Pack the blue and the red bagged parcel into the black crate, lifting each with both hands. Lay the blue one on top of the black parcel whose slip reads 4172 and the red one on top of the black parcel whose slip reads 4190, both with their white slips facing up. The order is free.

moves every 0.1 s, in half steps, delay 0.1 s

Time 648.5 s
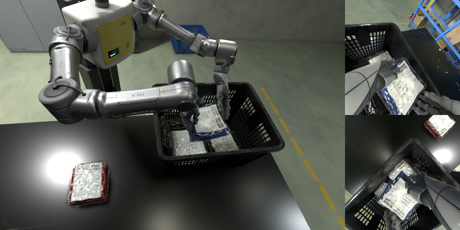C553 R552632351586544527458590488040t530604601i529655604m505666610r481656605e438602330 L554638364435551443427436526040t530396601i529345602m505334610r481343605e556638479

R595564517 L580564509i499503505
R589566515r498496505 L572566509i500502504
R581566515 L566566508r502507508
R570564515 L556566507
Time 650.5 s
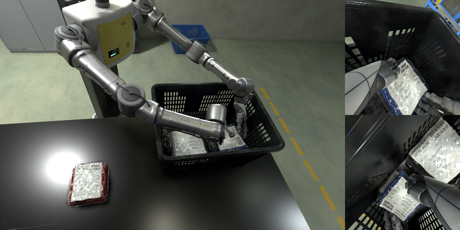C553 R593679356586543526459590488040t530604601i529656604m505666610r481656605e475628357 L596685369436551443427437526040t530396601i529343602m506335611r481345607e552647475

Rr498496506 Li499504505m500501499r501505505
Ri501495506 Lr501505505
Li499504505m500502502
Lm500502503r501505506
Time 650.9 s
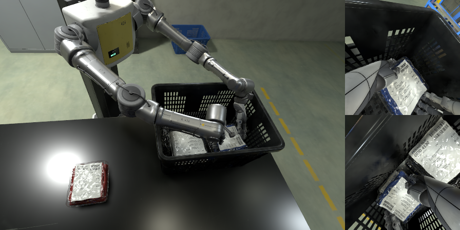C553 R593679356586543526459590488040t530604601i529656604m505665610r481657605e475628357 L596685369436551443427437526040t530396601i529344603m505335608r481344605e551647475

Ri501494506r498496504 Li499504505m500502504
Lm500503504
Rm498495505r498495504 Li500504505m500504505
Rr498494505
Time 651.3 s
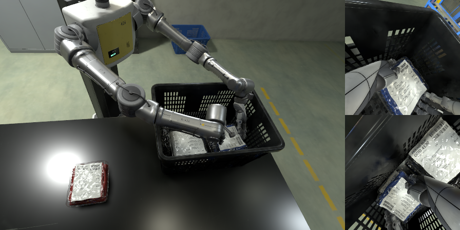C553 R593679356586543526459590488039t530604601i529655605m505665611r481657605e475628357 L596685369436551443427437526041t530396601i529344603m505334609r481343604e551647475

Rr498494506 Li500505505m500503504
hold
Rm499496504 Lr502506507
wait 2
Ri501496505m498497504 Lm500502503
